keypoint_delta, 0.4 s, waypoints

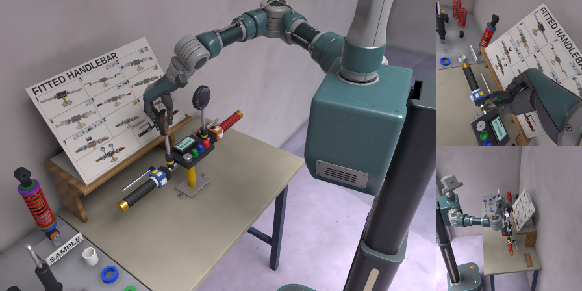R -187 580 859, 0 100 -1, -100 0 3, 17, tips 16 22 128, 21 53 123, 4 54 124, -12 54 122, -28 89 109. Base. Camera 924, -2 62 78, 100 3 0

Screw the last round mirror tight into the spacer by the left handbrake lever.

R501499502482500494518501506t504544477i497468486m501479493r501494497l500498501 B500500500
